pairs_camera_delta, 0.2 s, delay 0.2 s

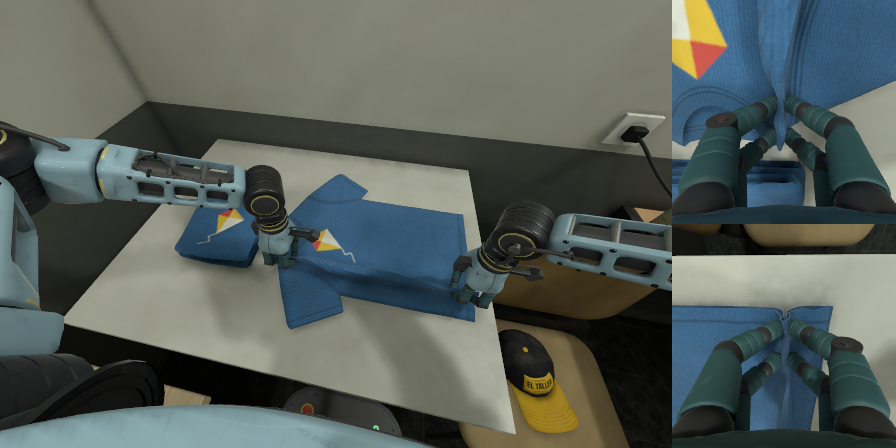R 277 146 548, 0 62 79, -20 77 -61, 0, tips 18 -7 132, 19 10 131, -19 9 132, -19 -8 132. L -122 82 599, 0 62 78, -20 77 -61, 0, tips 19 6 131, 19 -10 132, -19 -12 132, -19 4 132. Base. Head 11 52. Camera 1354, 0 -62 -78

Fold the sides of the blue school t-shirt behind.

R: position x=+8 y=-51 z=-22 rotation rx=-0.1 ry=+0.1 rz=+0.0 grip=-1 thumb thumb_x=+0 thumb_y=+30 thumb_z=-20 index index_x=+0 index_y=-42 index_z=-32 middle middle_x=+0 middle_y=-41 middle_z=-34 ring ring_x=+0 ring_y=+41 ring_z=-34 | L: position x=+4 y=-53 z=-21 rotation rx=-0.1 ry=-0.1 rz=+0.0 thumb thumb_x=+0 thumb_y=-29 thumb_z=-20 index index_x=+0 index_y=+43 index_z=-34 middle middle_x=+0 middle_y=+42 middle_z=-33 ring ring_x=+0 ring_y=-42 ring_z=-37 | base forward=+0 left=+0 turn_left=+0.0
